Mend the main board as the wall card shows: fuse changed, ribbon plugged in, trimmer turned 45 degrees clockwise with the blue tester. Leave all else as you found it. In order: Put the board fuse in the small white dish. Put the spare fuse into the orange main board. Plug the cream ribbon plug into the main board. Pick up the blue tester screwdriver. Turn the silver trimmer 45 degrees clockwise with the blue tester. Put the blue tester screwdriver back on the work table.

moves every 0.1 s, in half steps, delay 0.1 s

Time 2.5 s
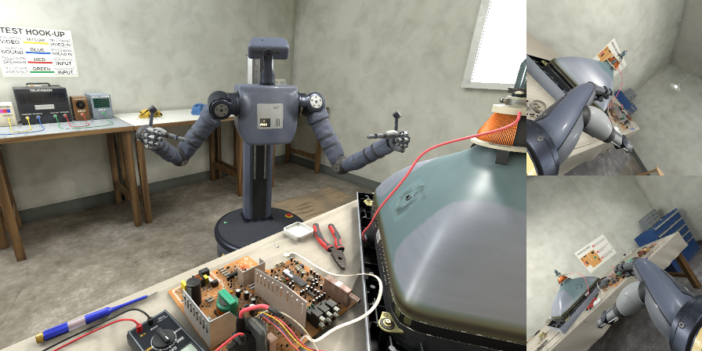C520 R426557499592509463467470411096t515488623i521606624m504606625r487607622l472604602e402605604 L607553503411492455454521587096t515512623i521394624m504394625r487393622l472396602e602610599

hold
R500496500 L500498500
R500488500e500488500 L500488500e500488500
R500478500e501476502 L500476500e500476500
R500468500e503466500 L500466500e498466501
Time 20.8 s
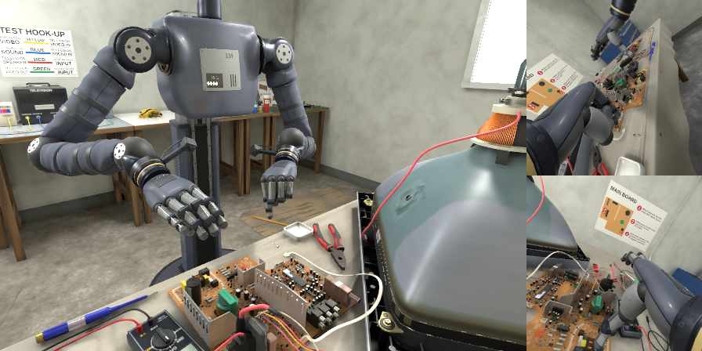C520 R478568360551582474544449426096t515464606i521630607m504631608r487631604l470623586e372553428 L505581406496590457540541582000t521456580i517452625m506456575r490460566l478461560e541568520

R496518464502504483500 L439534439496526495500
R497516468500504484500 L449542436497518497500
R497514471500504487500 L462546438
R496512477500504490500 L474542454
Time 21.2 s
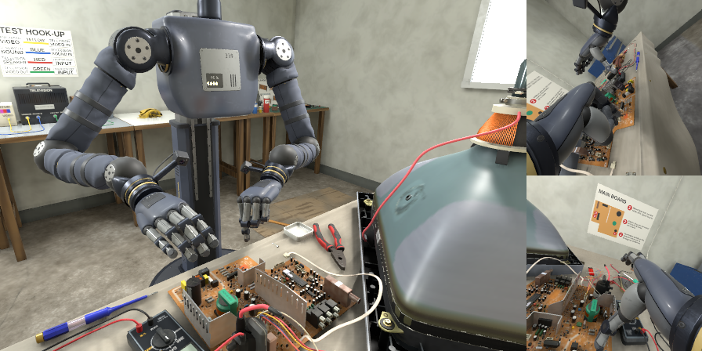C520 R477572353559576473535445424096t515464606i521630607m504631608r487631604l470623586e374555430 L493589392492589456554541574000t521456580i517452625m506456575r490460566l478461560e541566505

R497508481501504492500 L484536472
R500506487501502494500 L493530485
R501504492501502494500 L499526496
R499504496 L500516500
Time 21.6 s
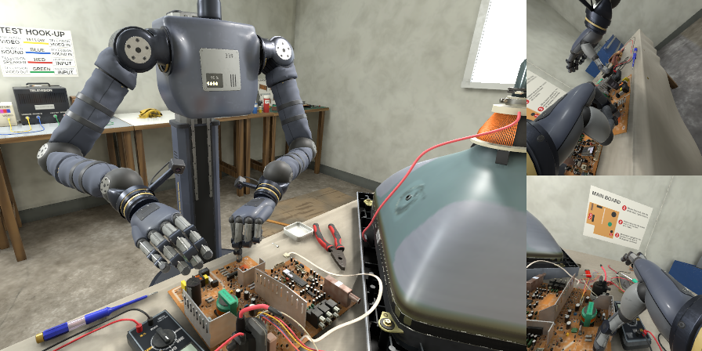C520 R477573349563572472531444423096t515464606i521630607m504631608r487631604l470623586e376556430 L490596387492589456553541574000t521456580i517452625m506456575r490460566l478461560e537566499

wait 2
R500500500
L500506500
L500510500
L500516500
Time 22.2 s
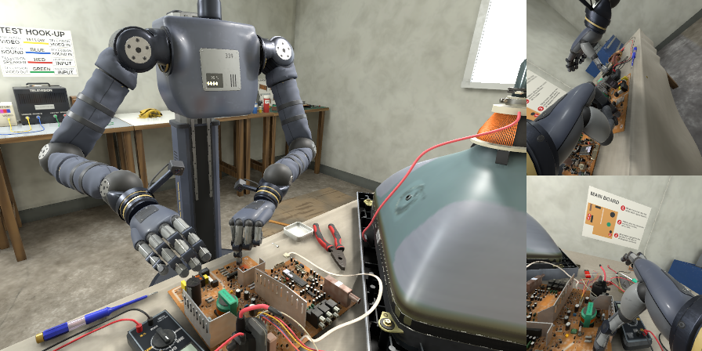C520 R477574348564572472529444423096t515464606i521630607m504631608r487631604l470623586e376556430 L490597387491589455553542573000t521456580i517452624m506456575r490460566l478461560e537566499

L500522500
L500522500
L501526502i500498501
L501528502
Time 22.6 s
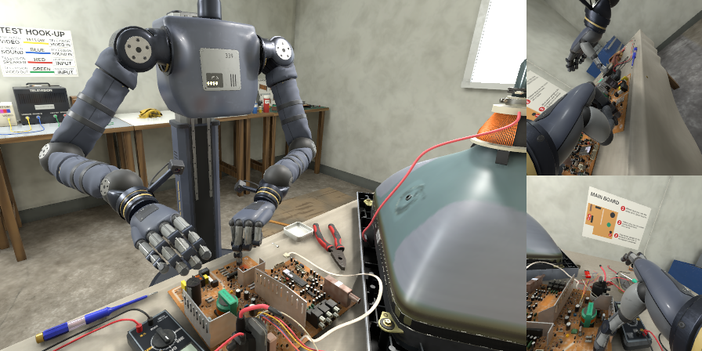C520 R477573349564572472529444423096t515464606i521630607m504631608r487631604l470623586e376556431 L490598387491588454553543573000t521456580i517453624m506456575r490460566l478461560e537566499

hold
hold
R497504497493504495500 Li500498501
R494504499485508489500 L500530500
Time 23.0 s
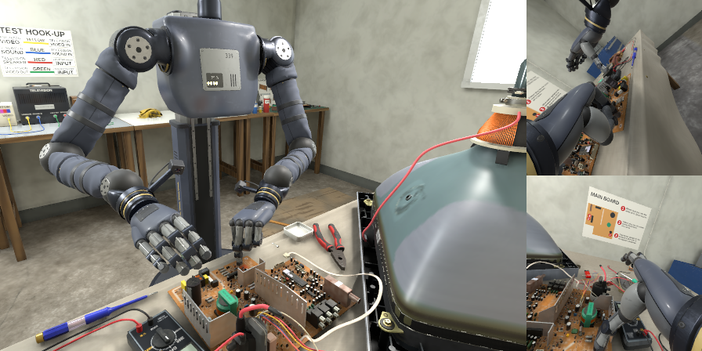C520 R477573349564572472529444423096t515464606i521630607m504631608r487631604l470623586e376556431 L490598387491588454553544573000t521456580i517453624m506456575r490460566l478461560e537566499

R491504502479512484500 Li499497501
R488506502477514482500
R488510502477514482500
R488510502477514482500
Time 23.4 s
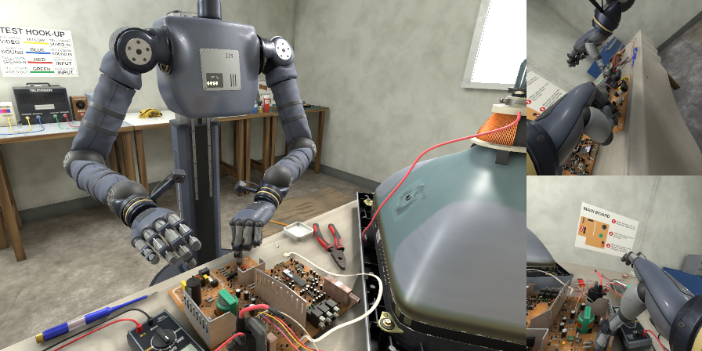C520 R475573349568560458517431430096t515464606i521630607m504631608r487631604l470623586e384565444 L490598387491588453553544573000t521456580i517453624m506456575r490460566l478461560e537566499

R492514499483510486500 Li499497501
R496520498490506491500
R499524496
R499524496
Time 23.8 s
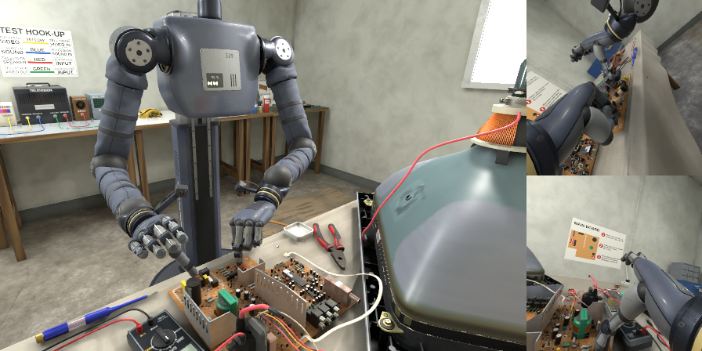C520 R473575350570546445504421439096t515464606i521630607m504631608r487631604l470623586e393570454 L490598387491588453553544573000t521456580i517453624m506456575r490460566l478461560e537566499

R502516496 Li499496501
R502508496
hold
Li499495502
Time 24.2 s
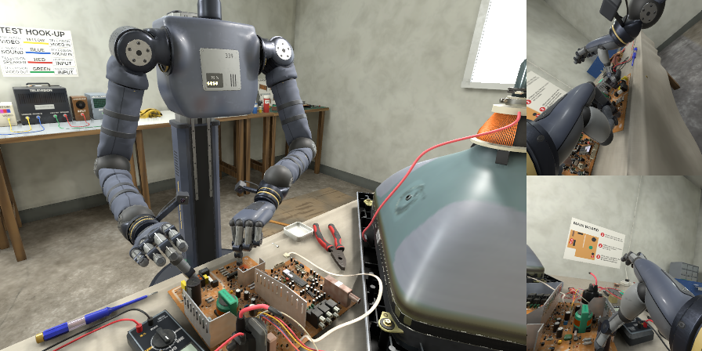C520 R473578350570546445504421439096t515464606i521630607m504631608r487631604l470623586e394570455 L490598387491588453553544573000t521456580i517453624m506456575r490460566l478461560e537566499

L499530498i499496501
Li499495502
R501504494 L500532500i499496501
R501506492 Li499495502
